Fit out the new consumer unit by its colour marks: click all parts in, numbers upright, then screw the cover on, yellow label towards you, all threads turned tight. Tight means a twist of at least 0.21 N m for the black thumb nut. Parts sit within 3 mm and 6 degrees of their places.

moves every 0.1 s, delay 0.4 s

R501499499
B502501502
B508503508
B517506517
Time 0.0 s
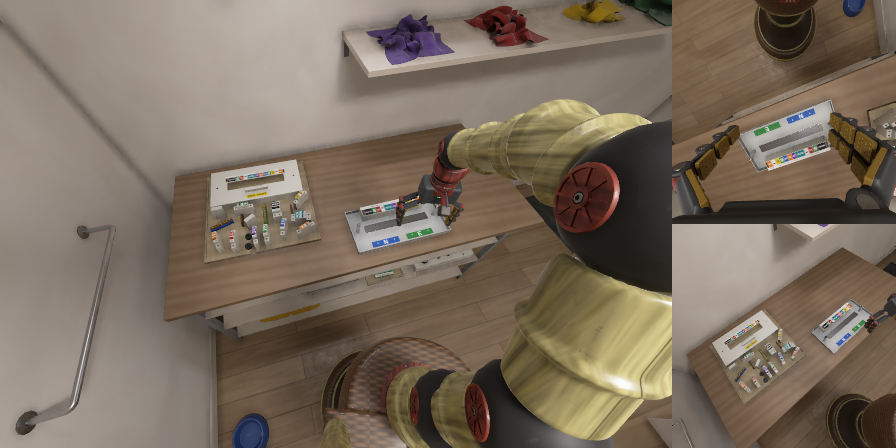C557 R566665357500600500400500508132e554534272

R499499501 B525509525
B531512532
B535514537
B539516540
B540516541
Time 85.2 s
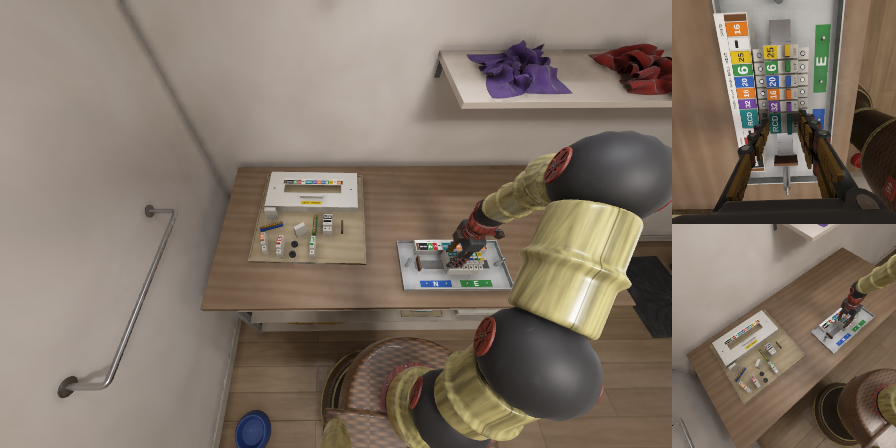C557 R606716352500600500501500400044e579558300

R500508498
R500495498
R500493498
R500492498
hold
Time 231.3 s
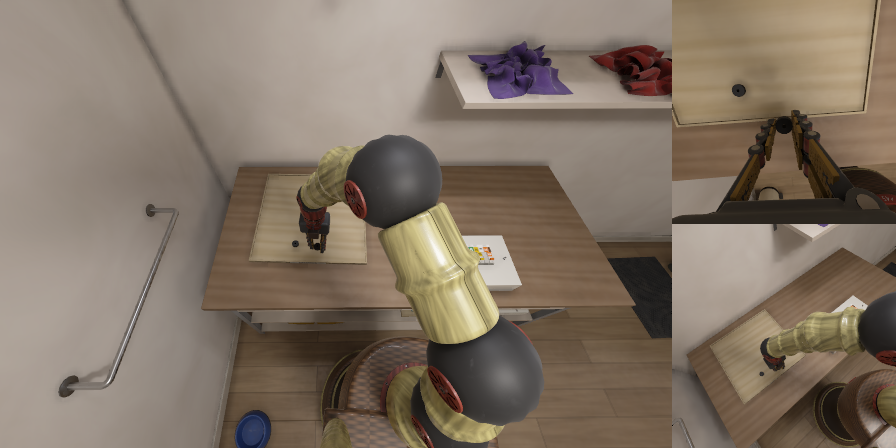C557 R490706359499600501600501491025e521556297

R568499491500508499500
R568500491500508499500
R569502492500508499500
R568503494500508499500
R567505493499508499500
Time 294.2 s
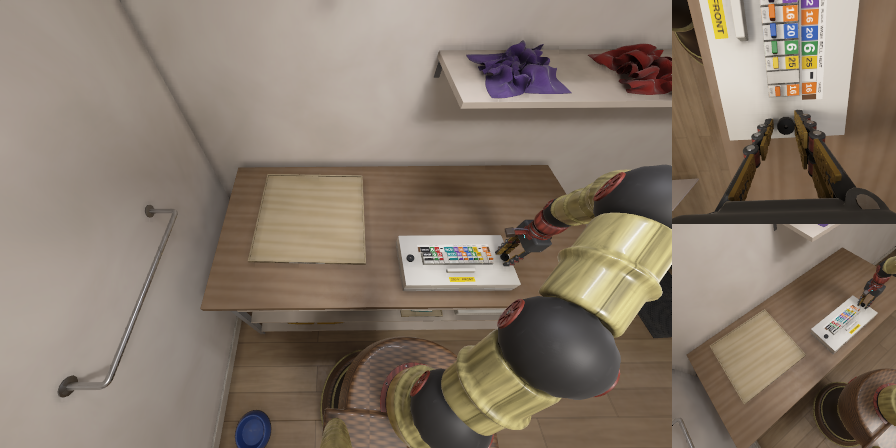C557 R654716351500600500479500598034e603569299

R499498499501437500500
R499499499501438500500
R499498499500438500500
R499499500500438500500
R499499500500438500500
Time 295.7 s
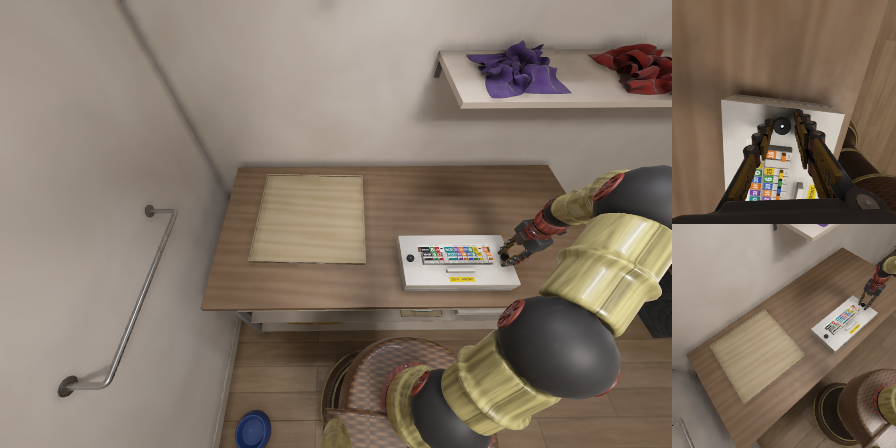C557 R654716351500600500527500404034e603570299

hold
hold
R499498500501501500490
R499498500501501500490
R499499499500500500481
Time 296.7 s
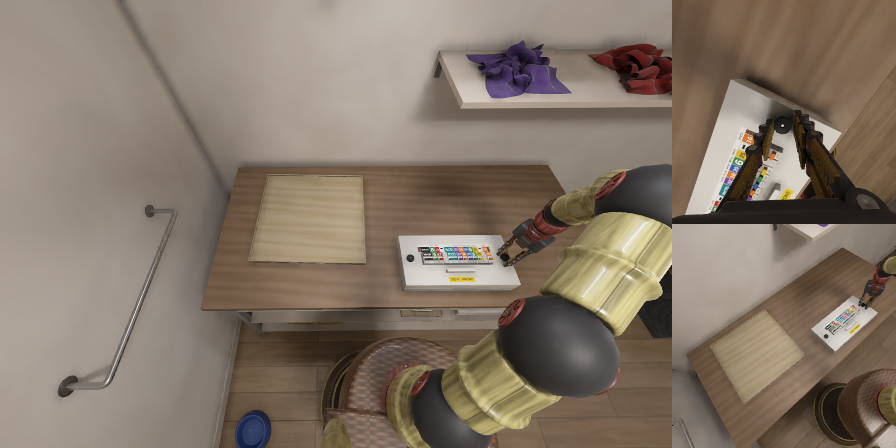C557 R654716352499600500549500413025e604569299

R500498497500504499500
R500498497500525499500
R500498497499547500500
R500498497499560500500
R500498497499563500500
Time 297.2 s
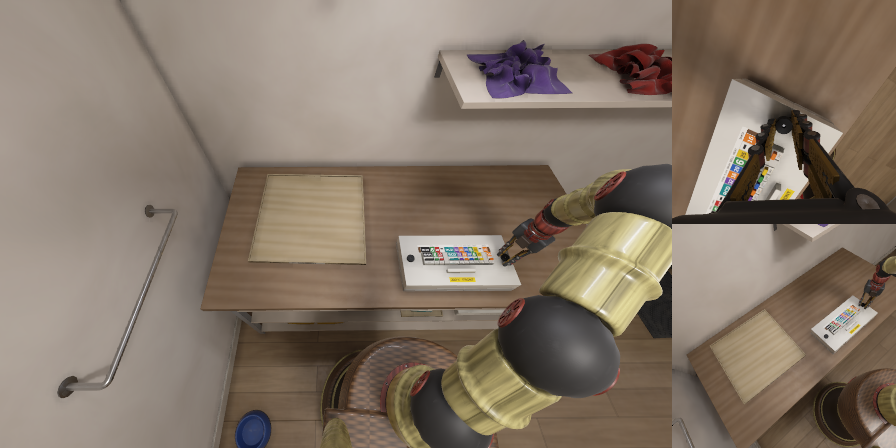C557 R654716351500600500547500412024e604569298

R500498497499563500500
R500498496499563500500
R501498496499563500500
R500498496499564500500
R500499495499564500500
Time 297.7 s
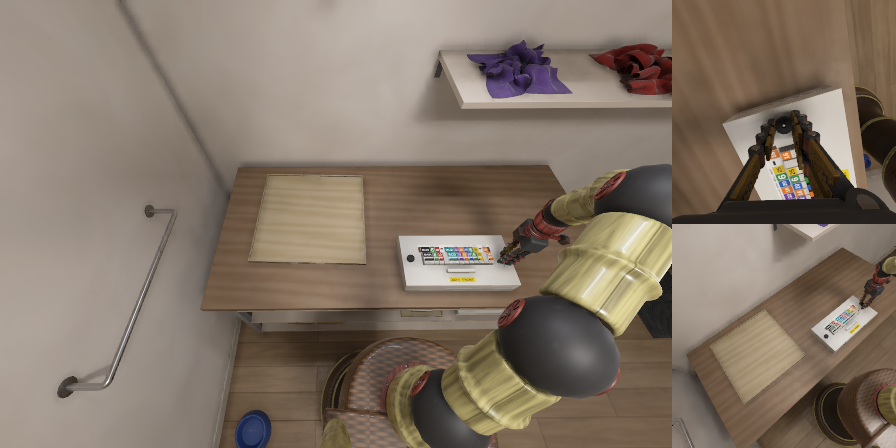C557 R654716352500600500464500407024e604569298

R500499495500563501500
R500499495500563501500
R500499495500564500500
R500499495499564501500
R499499495500564501500
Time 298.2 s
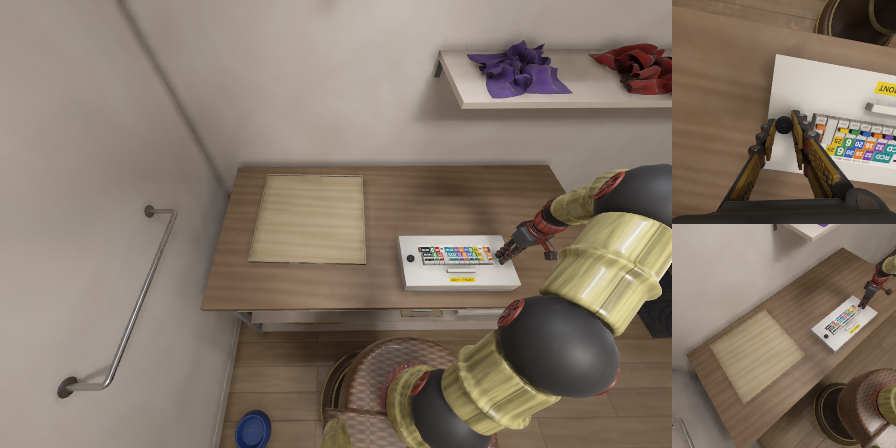C557 R654716352500600500401500489024e603569298

R499499495500564501500
R499499495500564501500
R499499495500564501500
R499499495500564500500
R499499495500564500500
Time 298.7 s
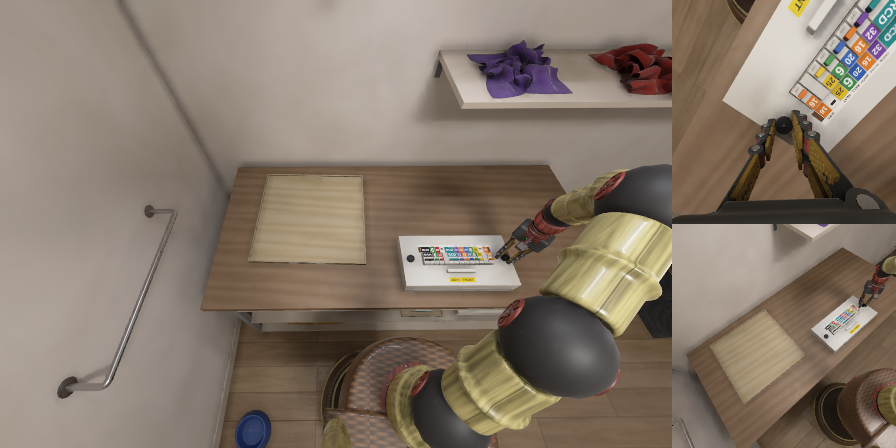C557 R654716351500600500455500589024e603569298

R498499496500564501500
R498499496500564500500
R498499496500564500500
R498499496500564500500
R499499496500564500500
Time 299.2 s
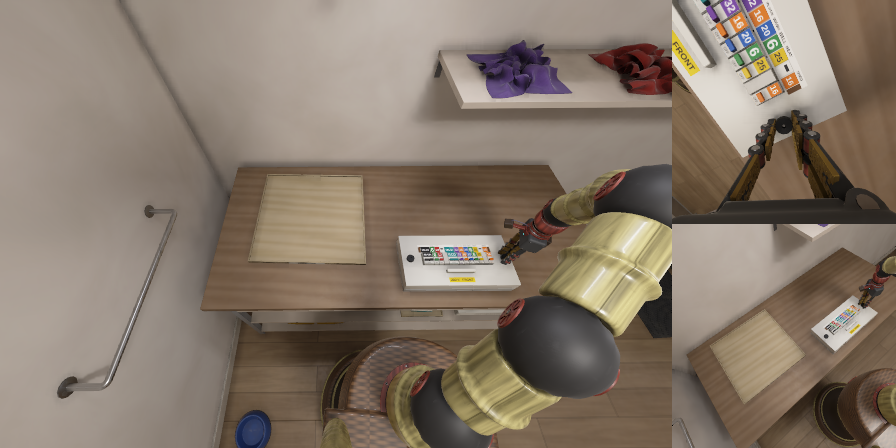C557 R654716351500600500560500580024e603569298

R499499497500564500500
R499499497500560500500
R499499497500539500500
R499499497500517500500
hold
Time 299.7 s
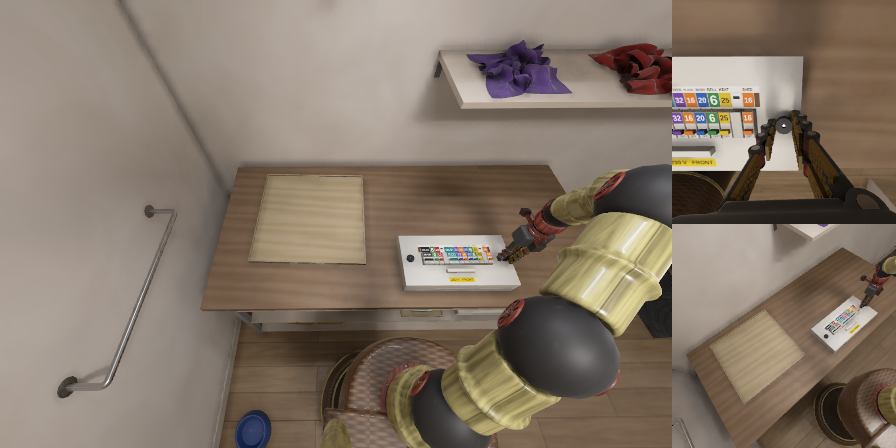C557 R654716351500600500598500483024e603569298

hold
R499499497500501500510
hold
hold
hold
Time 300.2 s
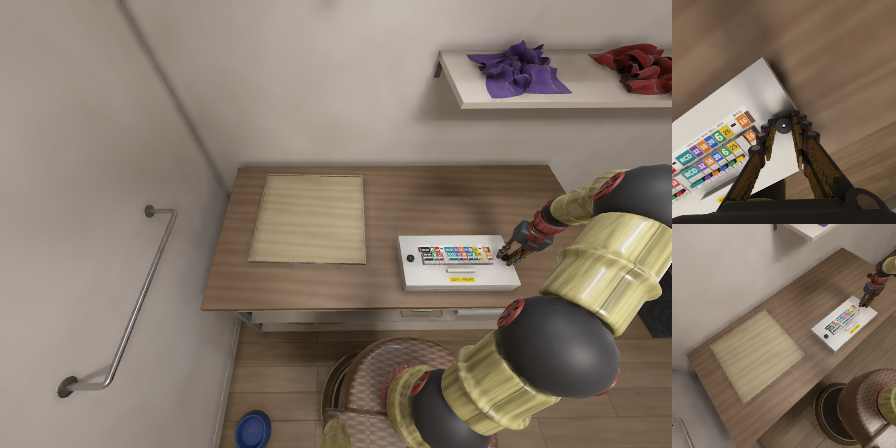C557 R654716352500600500587500450024e603569298

hold
hold
R499500499500496500500
R499500499500475500500
R499500499500452500500
R499500499500440500500
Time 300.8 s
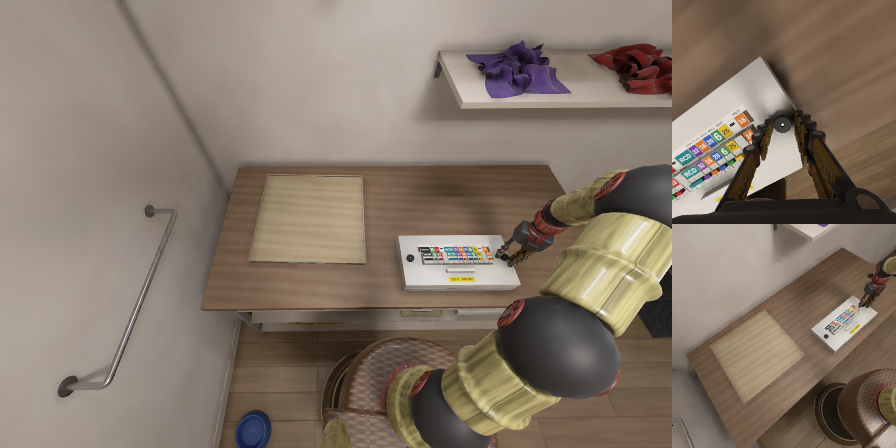C557 R654716351500600500586500450034e603569299

R499500498500437500500
R499500498500437500500
R498500499500437500500
R498500500500437500500
R498500499500437500500
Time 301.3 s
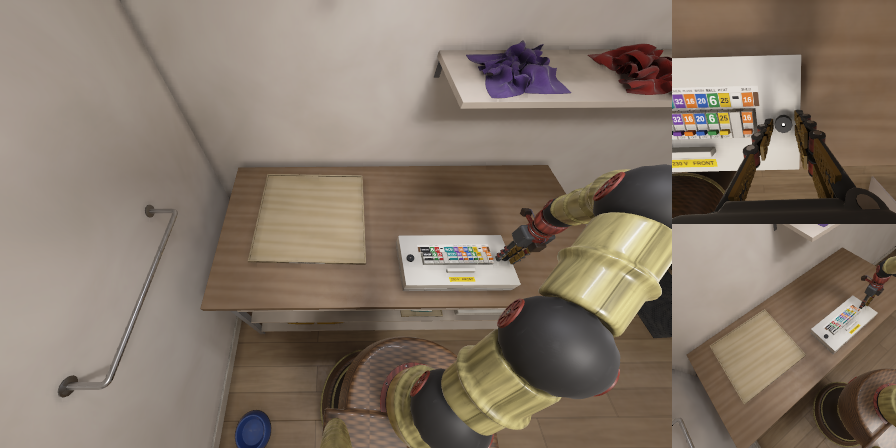C557 R654716352500600500597500524035e603569299

R499500499500438500500
R499500498500438500500
R499500498500437500500
R498500498500437500500
R499500500500437500500
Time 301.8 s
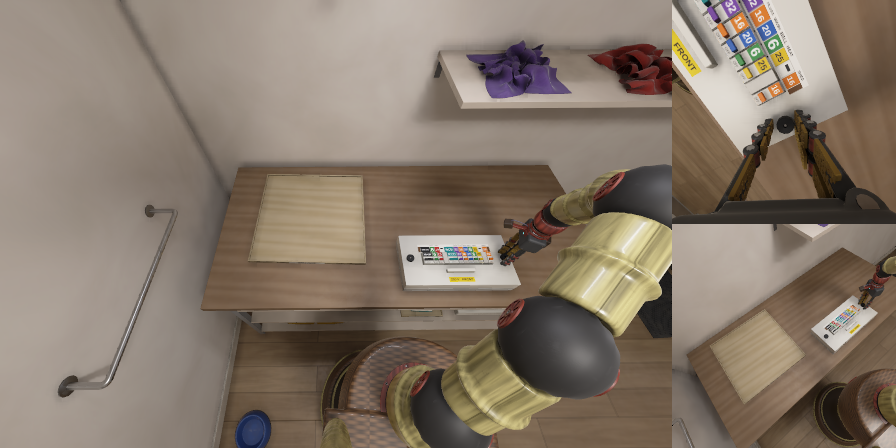C557 R654716352500600500531500595034e603569299

R500500499500437500500
R499500499500437500500
R499500499500437500500
R499500500500437500500
R499500499500437500500
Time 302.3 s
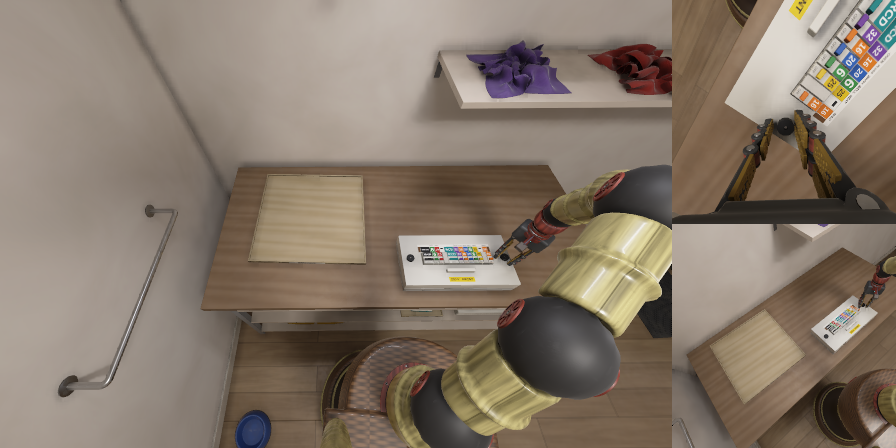C557 R654716352500600500422500562034e603569299

R499500500500437500500
R498500500500438500500
R498500499500438500500
R498500498500437500500
R499500498500437500500
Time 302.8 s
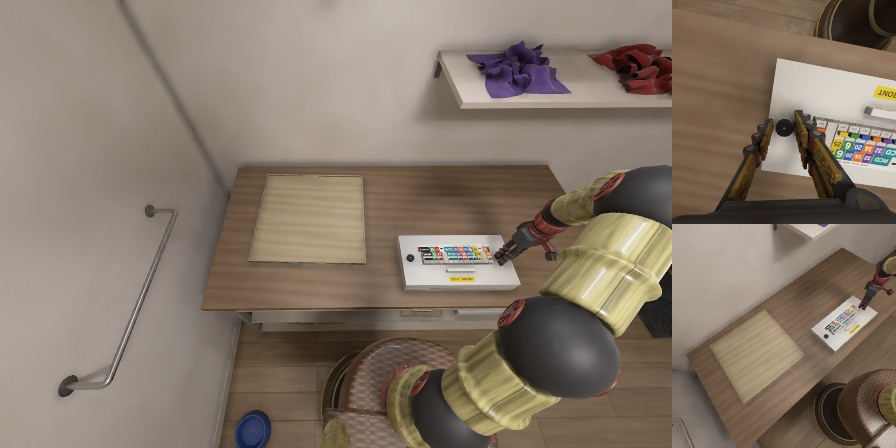C557 R654716352500600500406500467034e603570299

R499500499500437500500
R499500499500437500500
R498500499500441500500
R498500498500462500500
R498500498500485500500
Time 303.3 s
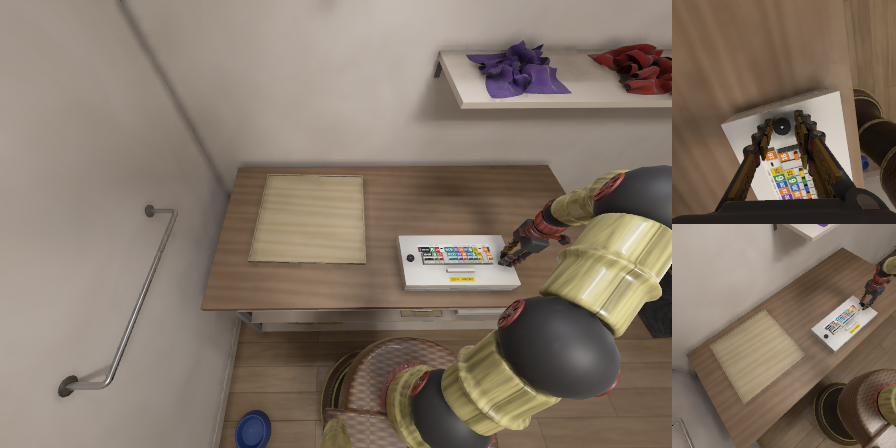C557 R654716351500600500487500401035e603570299

hold
hold
R499500499500500500490
R499500499500500500490
R499500499500500500490
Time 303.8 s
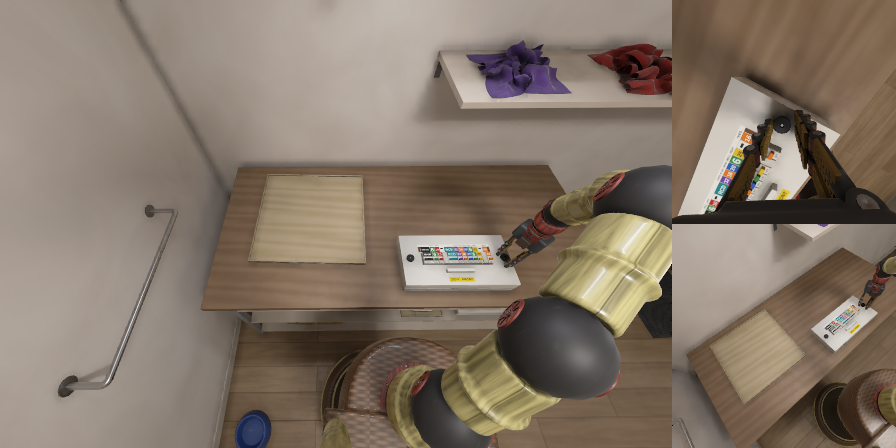C557 R654716351500600500552500415034e603569299

hold
hold
R499500499500501500482
hold
hold
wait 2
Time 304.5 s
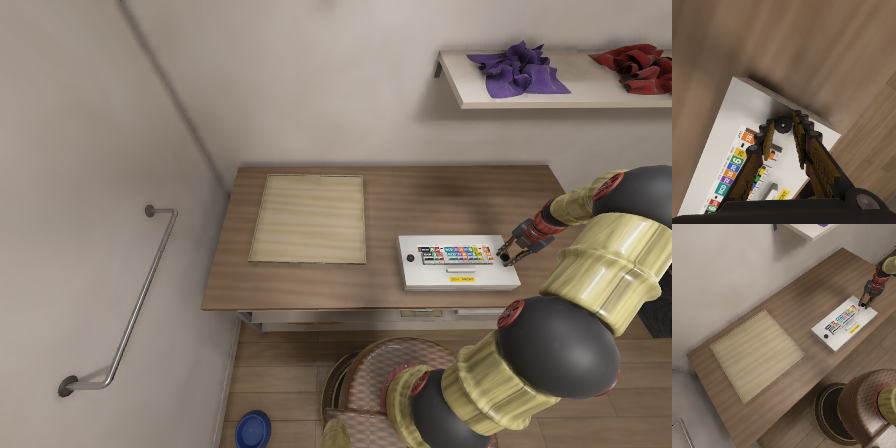C557 R654716352500600500552500415026e603570298

R500499497500504500500
R500499497500525500500
R500499497500548500500
R500499497500561500500
R501499497500564500500
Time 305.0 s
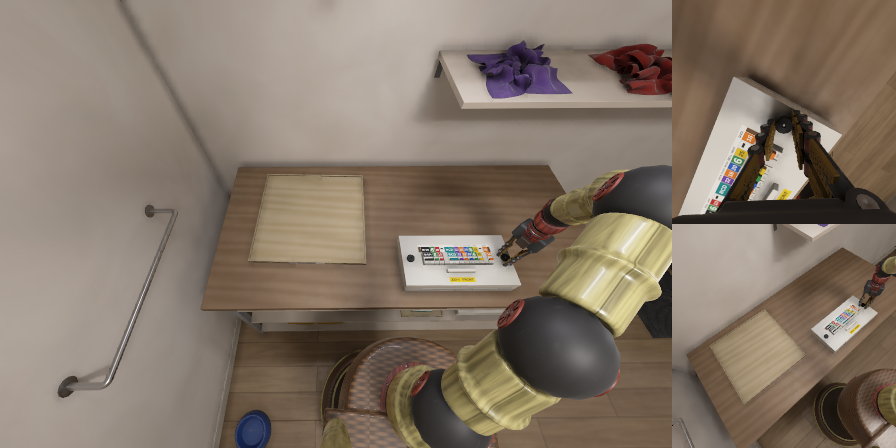C557 R654716352500600500552500415025e604570298

R501500496500564500500
R500500496500564500500
R499500496500565500500
R499500496500565500500
R499500496500565501500
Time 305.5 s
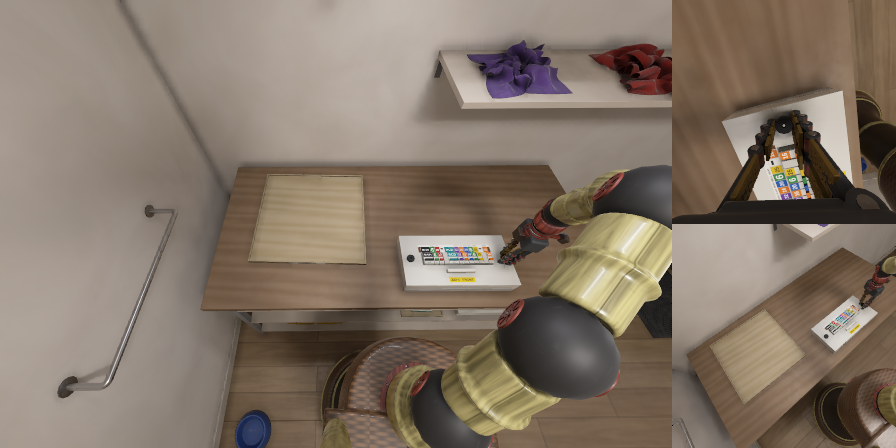C557 R654716352500600500458500409025e604570298

R499500497500564501500
R499500497500565500500
R500500497500565500500
R500500497500565500500
R500500497500565500500
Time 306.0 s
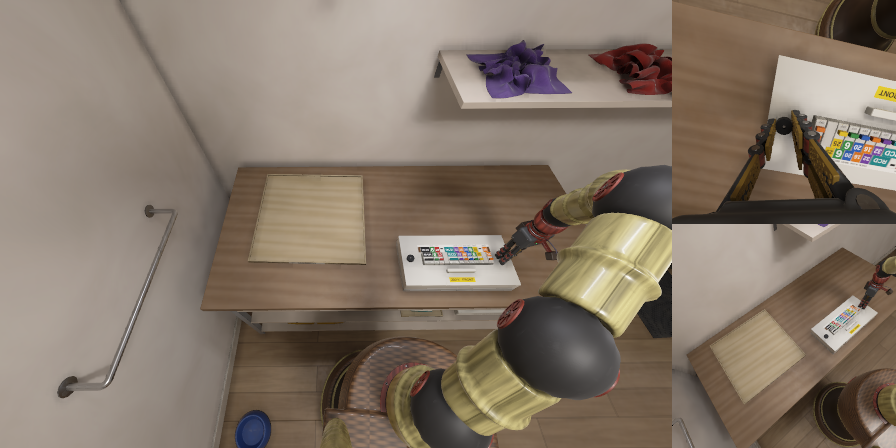C557 R654716352500600500401500486024e603569298

R500500496500565500500
R500500496500565500500
R500500496500565500500
R500500496500565500500
R500500496500565500500
